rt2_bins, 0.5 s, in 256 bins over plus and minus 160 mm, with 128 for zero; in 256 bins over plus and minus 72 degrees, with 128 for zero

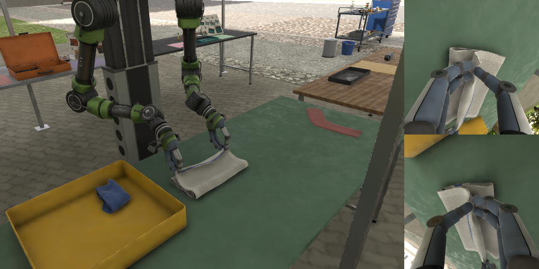R 409 -152 65, 42 0 -91, -90 14 -41, 0, tips 0 -6 142, 12 10 144, -12 9 144. L 412 95 65, 41 0 -91, 90 14 41, 0, tips 0 12 146, 12 -5 146, -12 -5 146. Base. Camera 1155 -709 705, -65 60 -47, 69 73 -3

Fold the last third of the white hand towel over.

0 122 128 127 128 128 128 182 128 102 136 128 151 134 128 150 133 121 128 127 128 128 128 179 128 160 138 128 99 135 128 97 135 128 128 128
